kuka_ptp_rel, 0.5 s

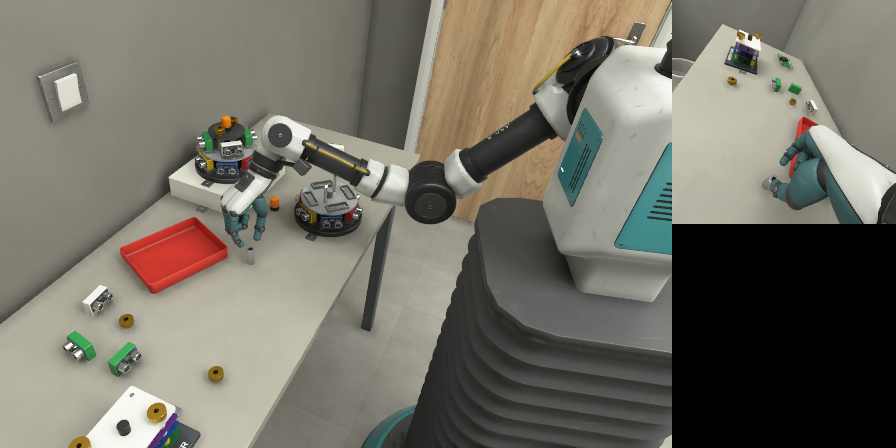R joints 36 1 76 31 -88 -38, 579 -139 73, -10 10 -99, 70 71 0, 12, tips 15 28 125, 15 66 125, 6 44 74, -10 40 66, -22 39 59. Torso joints 378. Base. Camera 350 601 737, 5 -78 -63, -99 -13 7

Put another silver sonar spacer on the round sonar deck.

PTP_REL {A1 -0.26, A2 0.17, A3 -0.02, A4 0.17, A5 0.22, A6 -0.18}
GRIP(13.4)
SET_thumb({thumb_x -0.1, thumb_y -1.9, thumb_z 0.0})
SET_index({index_x 0.1, index_y 2.1, index_z 0.0})
